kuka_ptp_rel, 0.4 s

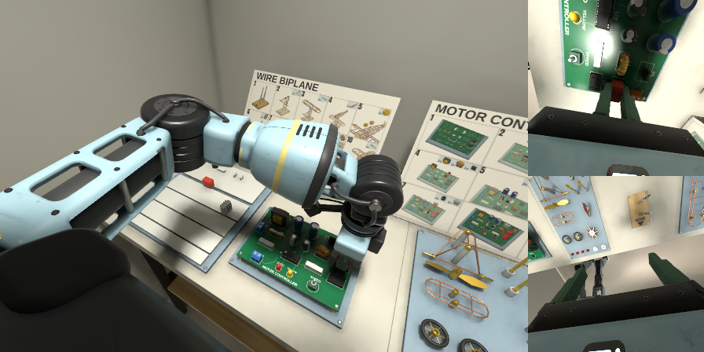R joints 11 128 28 104 128 -91 28, 414 -384 324, 0 0 -100, 0 -100 0, 110. L joints 113 18 -98 95 -93 81 -12, 478 37 38, 0 0 -100, 100 1 0, 17. Torso joints 430. Base. Head 31 41. Camera 174 44 489, 64 39 -66, 52 -85 0

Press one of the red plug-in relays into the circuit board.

R: PTP_REL {A1 -0.10, A2 0.00, A3 -0.03, A4 0.03, A5 -0.03, A6 0.08, A7 0.01}
L: PTP_REL {A1 -0.04, A2 0.01, A3 0.06, A4 -0.03, A5 0.04, A6 0.06, A7 0.06}
L: GRIP(31.6)
